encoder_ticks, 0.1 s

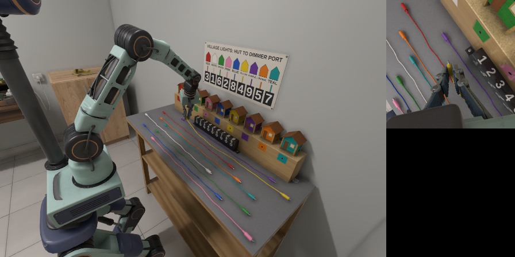R joints 1 32 18 94 10 45 -66, 568 197 89, 10 32 -94, 95 -30 0, 11. Torso joints 281. Base. Camera 51 -600 598, 49 69 -53, 82 -57 2
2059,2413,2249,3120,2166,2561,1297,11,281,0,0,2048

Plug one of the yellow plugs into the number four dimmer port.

2055,2361,2224,3162,2183,2546,1379,0,281,0,0,2048
